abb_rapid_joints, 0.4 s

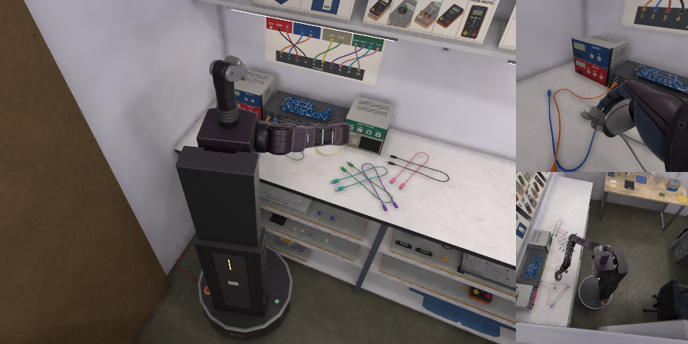R joints 57 47 -96 113 11 -39 112, 457 -32 931, 1 57 -82, 100 -1 1, 14, tips 13 27 104, 18 54 105, 3 53 105, -11 48 103, -23 50 92. Torso joints 779. Base. Camera -790 -270 2125, 64 14 -76, 17 -98 -3
MoveAbsJ [57.1,46.8,-95.9,113.3,11.0,-39.2,112.5], vmax, fine, tool0;
g_MoveTo 14.4;
Set_thumb [13.1,26.7,103.9];
Set_index [17.5,54.1,105.1];
Set_middle [3.1,53.3,105.5];
Set_ring [-10.7,48.3,102.6];
Set_little [-23.5,49.5,91.6];
Set_torso [779.2];
Set_base [0.0,0.0,0.0];

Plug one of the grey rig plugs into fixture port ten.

MoveAbsJ [44.9,66.4,-86.7,114.8,4.1,-16.1,117.6], vmax, fine, tool0;
g_MoveTo 0.1;
Set_thumb [14.1,48.7,94.9];
Set_index [16.8,41.5,100.1];
Set_middle [3.6,44.9,102.2];
